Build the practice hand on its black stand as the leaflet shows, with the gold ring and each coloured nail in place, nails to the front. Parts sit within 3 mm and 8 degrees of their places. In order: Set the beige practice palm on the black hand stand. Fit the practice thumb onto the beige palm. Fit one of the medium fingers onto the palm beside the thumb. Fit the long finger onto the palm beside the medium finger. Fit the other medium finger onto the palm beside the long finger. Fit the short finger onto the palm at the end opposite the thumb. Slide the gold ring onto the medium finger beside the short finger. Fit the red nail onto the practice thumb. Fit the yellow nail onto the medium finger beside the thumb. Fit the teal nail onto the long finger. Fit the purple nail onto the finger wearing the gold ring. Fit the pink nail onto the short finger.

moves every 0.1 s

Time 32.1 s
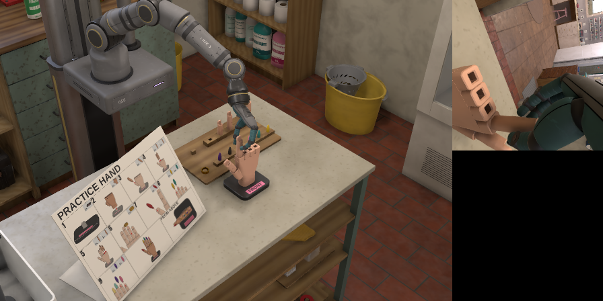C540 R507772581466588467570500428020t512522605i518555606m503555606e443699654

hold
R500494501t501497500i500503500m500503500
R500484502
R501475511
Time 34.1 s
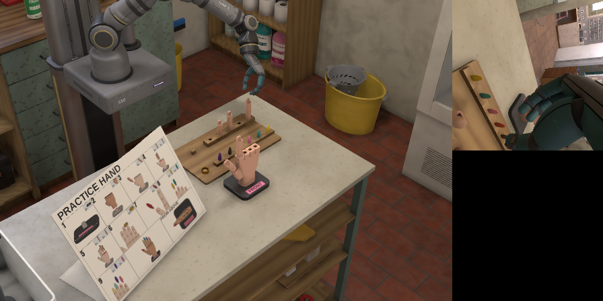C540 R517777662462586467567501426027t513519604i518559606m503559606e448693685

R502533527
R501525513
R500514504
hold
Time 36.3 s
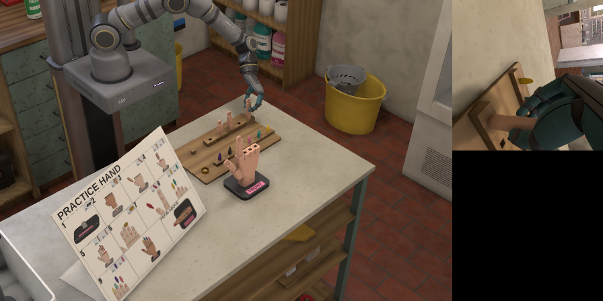C540 R518799667463587466567500426014t513525604i518552605m503551605e456706690

Rt500499500i499500500m501500500
Rt500505499i500498499m500500499
R500498500t501509498i500497499m500499499
R500490500
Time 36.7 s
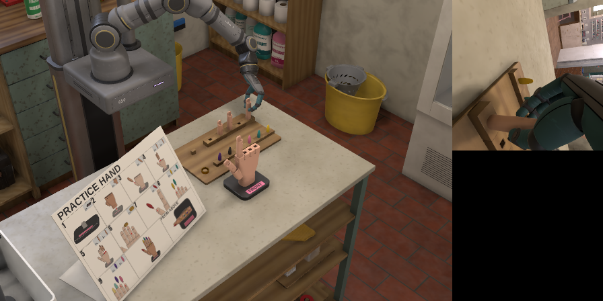C540 R518799667463587466567500426013t513526604i518551605m503551605e456706690

R500479498i499495499m500497499
R499466489t500507498m500496498
R498459478
R497457463m500496499
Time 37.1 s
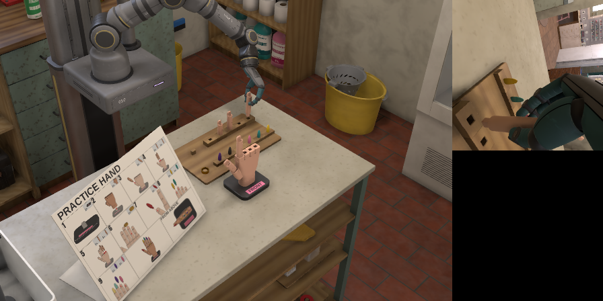C540 R518792666463587466567500426012t513527604i517551605m503551605e453700689

R496459451
R496464441
R496468437
R495472435
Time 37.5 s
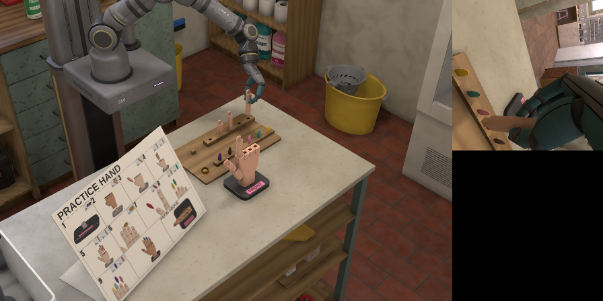C540 R516777646463587467567500426012t513526604i517551605m503550605e448693681

R495474435
R495476434
R495477433500501500500
R495478433e494502471
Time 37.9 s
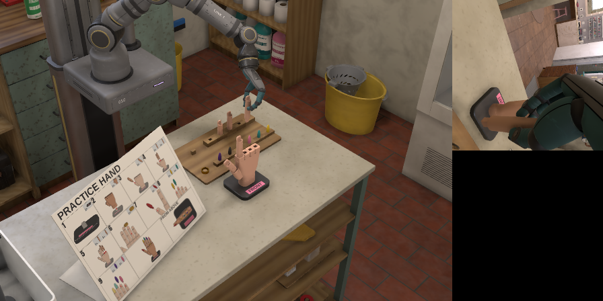C540 R515769624463587467567501426012t513526604i517551605m503550605e445691673

R495479433
R495481432
R495483432
R495490436
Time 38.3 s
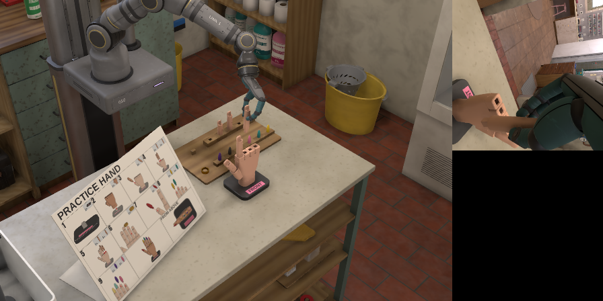C540 R513762601462587467567501425012t513526604i517551605m503550605e444693663

R496496443
R497507460
R498514477
R499513491
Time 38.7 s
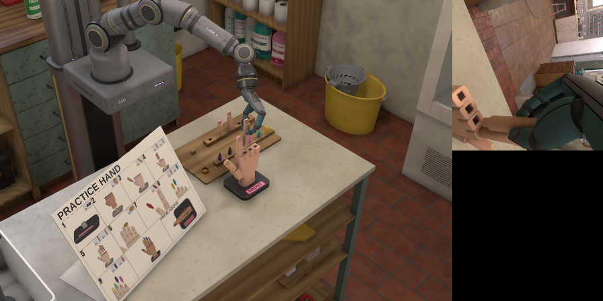C540 R512763586462587467567501425012t513526604i517551605m503550605e445699656

hold
hold
hold
Rt499507498i500495498m501497499
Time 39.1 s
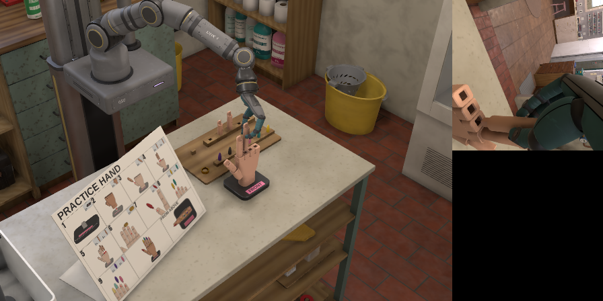C540 R512765585462586467567501426012t513526604i517551605m503550605e445700655

hold
R498500500500499499500
R498501500501498498500
R497501499501497497500
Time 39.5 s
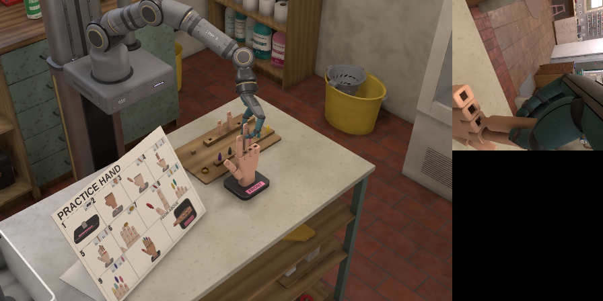C540 R512765585463587467567500426012t512526604i517551605m504550606e445699655

R497501499501496497500
R498503499501496497500
R498504499
R498507499
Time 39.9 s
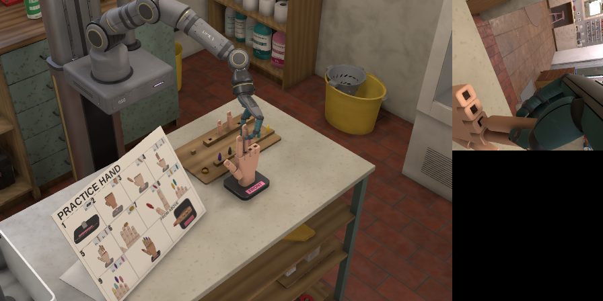C540 R512767585468588466571499429012t512526604i517551605m504550606e443697655

R499509499
R499511500
R500511500
R499507500
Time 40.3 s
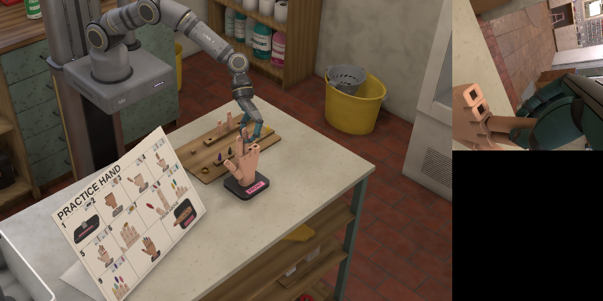C540 R512770585468588466571499429012t512526604i517551605m504550606e444698655

R499504500
hold
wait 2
Rt500506499i500497499m500497499
Rt500502500i500499500m500499500
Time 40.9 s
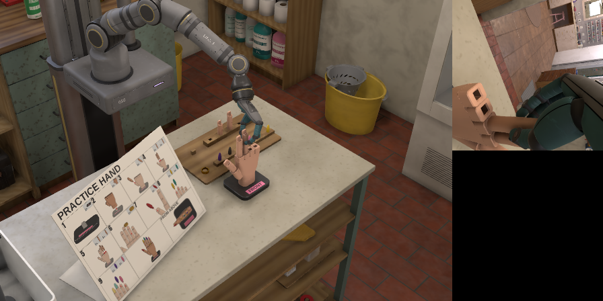C540 R512771585468588466571499429012t512526604i517551605m504550606e444699655

Rt500499500i500501500m500501500
Rt500499500i500501500m500502500
Rt500498500i500502500m500502500
Rt500498500i500503500m500503500
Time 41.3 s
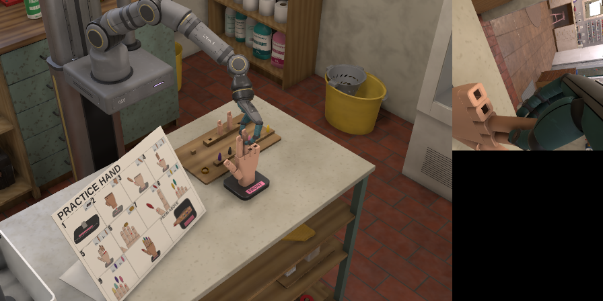C540 R512771585468588466571499429015t512524605i518552605m503552606e444699655

Rt500498500
Ri500502500m500503500
hold
Rt501500500i500501500
R500498499t501498500i500502500m500502499
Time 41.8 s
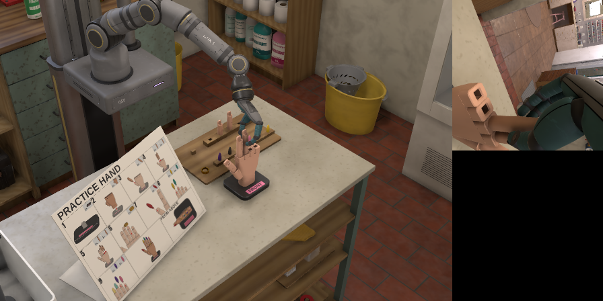C540 R512771585468588466571499429020t512523605i518556605m503556606e444699655

R499489500t501496500i500504500m500504499
R499478502
R497467511t500498500
R496463523
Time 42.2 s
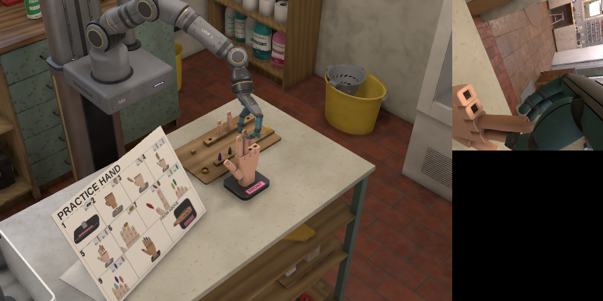C540 R511764587468589466571498429027t513519605i518559605m503560605e442696656

R493470539
R491483553500501501500
R489499560
R489510563500502502500
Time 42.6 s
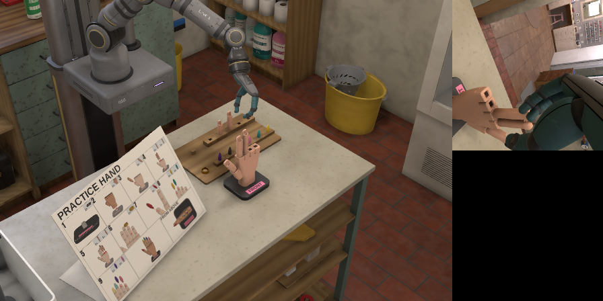C540 R509759605468588466570498429028t513519605i518559605m503560605e438686665

R489518563500502502500
R490522562500503502500
R490524561500502502500
R489527560500502502500
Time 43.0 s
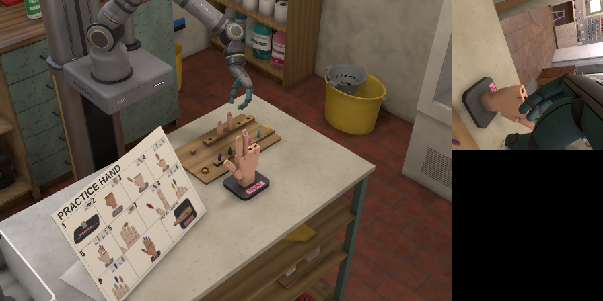C540 R505766626465587466569500427028t513519605i518559605m503560605e436683674

R489529559500502502500e505502516
R490533557
R491537552
R492541545500501501500
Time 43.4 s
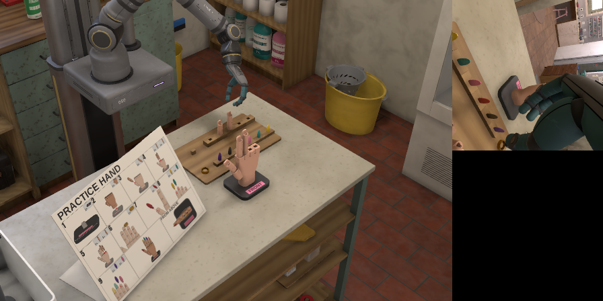C540 R502776644463587467567500426028t513519605i518559605m503560605e439684680

R494539530
R497533517
R498521506
R499510501
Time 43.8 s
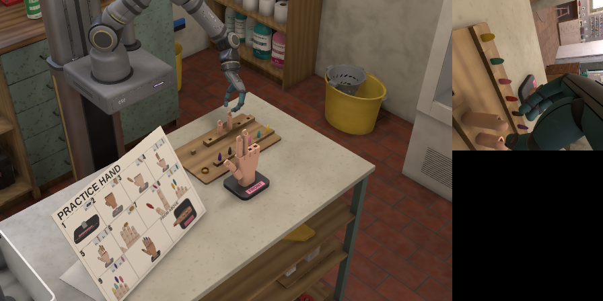C540 R501788652462586467567500426028t513519605i518559605m503560605e444689683

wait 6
R500499499
hold
hold
R499507499t500502500
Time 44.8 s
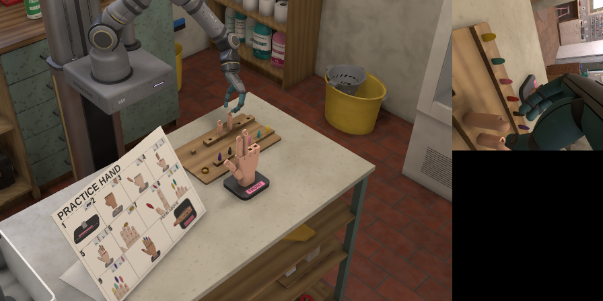C540 R501788652463587467567500426028t513519605i518559605m503560605e445689683

R499516499t500506499i500497500m500499500
R499524500t500502500i500498500
R500527500t500503500
R500524500t500506499i500497499m500498500
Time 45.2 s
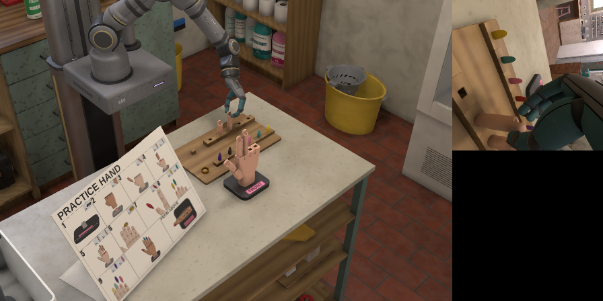C540 R501795652462586467567501426023t513522604i518557605m503559605e448693683

R500519500t500500499i500499500m500501500
R499512500t500497500i500501500m500499500
Rt500496501i500501501
R499501499
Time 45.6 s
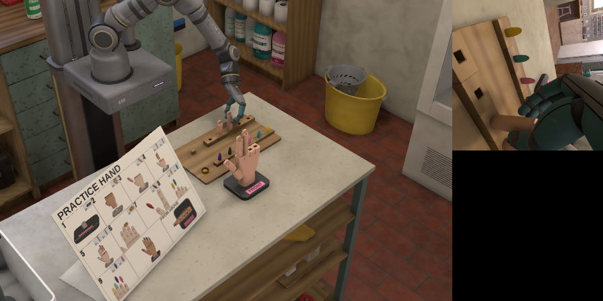C540 R501800652462587467567501426023t513522604i518557605m503558605e451696684

Rt500501500i500498500m500498500
Rt500505500i500494500m500496501
Rt500505500i500494500
Rt500504500i500494500m500495500
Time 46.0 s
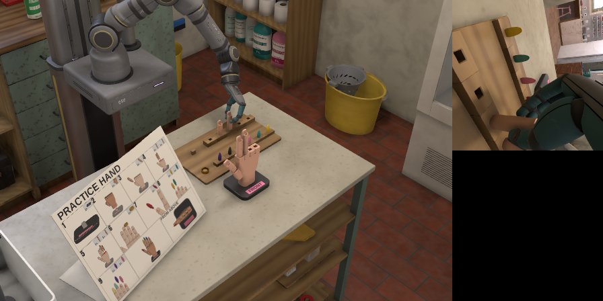C540 R501800652463587467567500426015t513525605i518552606m503554606e451696684

Rt500504500i500495500m500494500
Rt500499500i500499500m500494500
Rm500494500
Rt500505499i500495498m500499499
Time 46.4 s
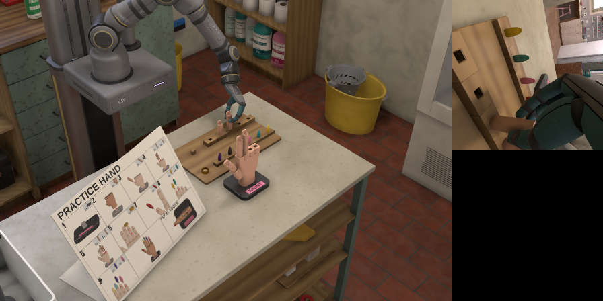C540 R501800652463587467567500426014t513523605i518551606m503549606e450696684

Rt501511497i500492497
Rt501510498i500494499
R500498499m500499499
R500490499t501507498
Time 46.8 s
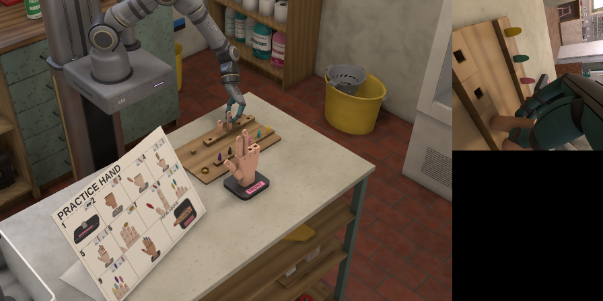C540 R501800652463587467567500426012t513526605i518550606m503551605e450696684

R500480498i499494498
R501467491
R503459483
R507456469
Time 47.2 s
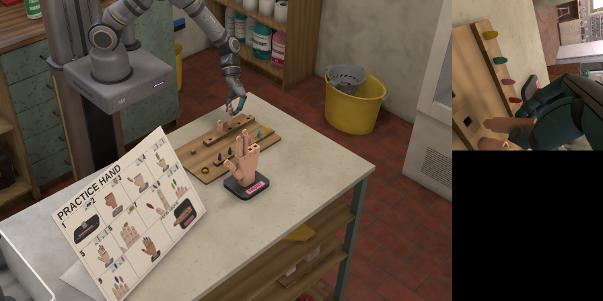C540 R502789649463587467567500426012t513526604i518550606m503551605e446691682

R510457457
R512460448
R513464443
R513468441
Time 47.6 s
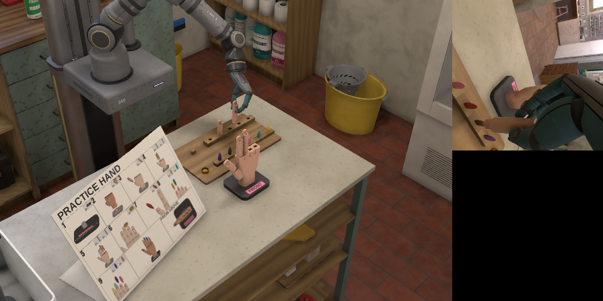C540 R506776632462587467567501426012t513526604i518550606m503551605e442687676

R514471439
R514473439
R514474438
R515475437499501499500t501508498i500494498
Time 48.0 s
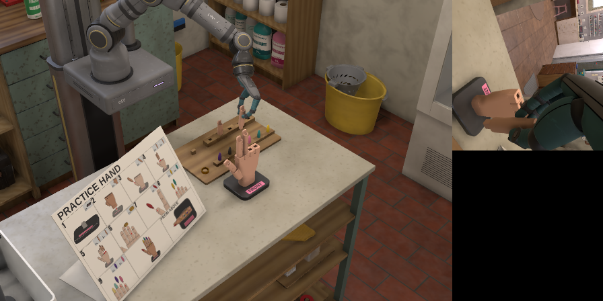C540 R511767611462587467567501426012t513526604i518550606m503551605e442690668

R514479438t501509498i500493497m500498499
R513486442
R511495450
R508506465i499493498
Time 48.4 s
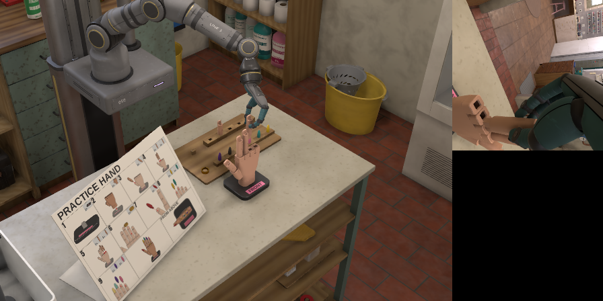C540 R515762594462587467566501425011t512526605i518550605m503550605e446698659

R504514480
R502513492
hold
hold
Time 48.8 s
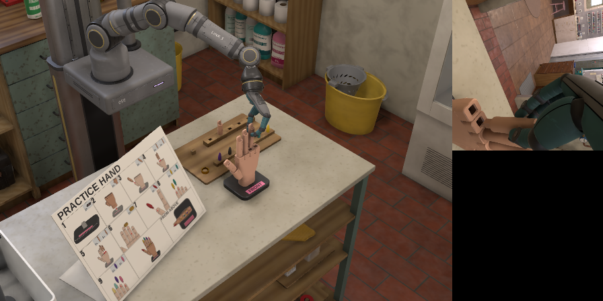C540 R516766589462587467566500425011t512526605i518550606m503550605e447703656

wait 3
R499499500
hold
R499500501
R499500500
hold
hold
R499500499501500499500
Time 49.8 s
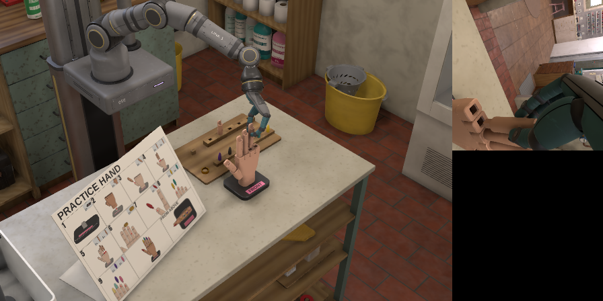C540 R516766589463587467566500425011t512526605i518550606m503550605e447702657

R498501499502500497500
R498503499502500496500
R497505499502500496500
R498507499
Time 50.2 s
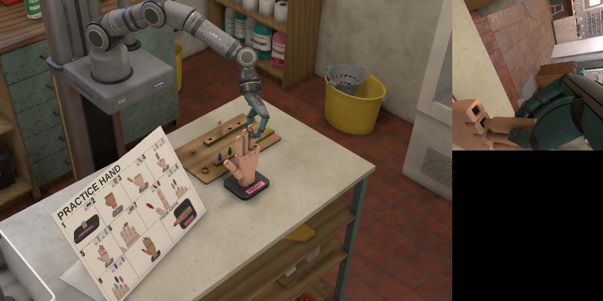C540 R516768589466589469566499425011t512526605i518550606m503550605e446701656

R499509499
R499511499
R500511499
R499508499
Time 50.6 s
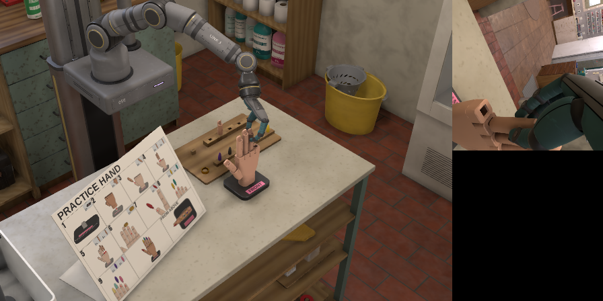C540 R516771589466589469566499425011t512526605i518550606m503550605e447702656

hold
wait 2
Rt501505499i499496499m500499500
Rt500499500i500499500m500499500
Ri500501500m500501500
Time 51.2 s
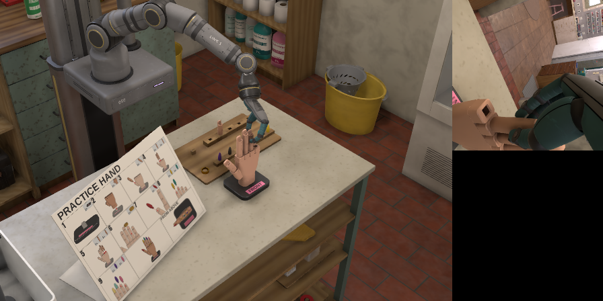C540 R516772588467589469566499425013t512525605i518550606m503551605e447703656

Rt500498500i500502500m500502500
Rt500498500i500503500m500503500
Rt500497500i500503500m500503500
Ri500505500m500504500
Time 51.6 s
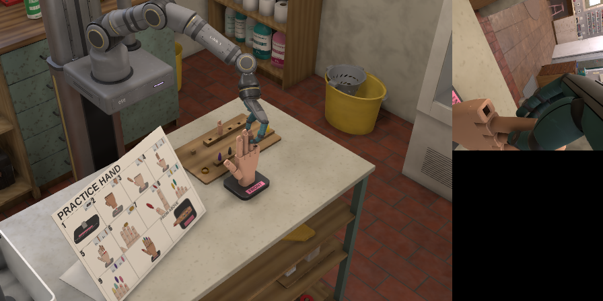C540 R516772588466589469566499425019t512522605i518554606m503554605e447703656

Rt501499500
hold
Rt501501500i500500499
R499493500t500497500i500503499m500504500
R499482501
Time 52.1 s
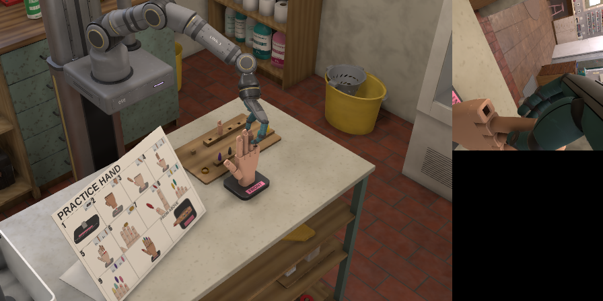C540 R516772588466589469566499425023t513522605i518557605m503557605e447702656

R496472508
R492468518
R486475533500500501500e483467517
R480490547e482466523
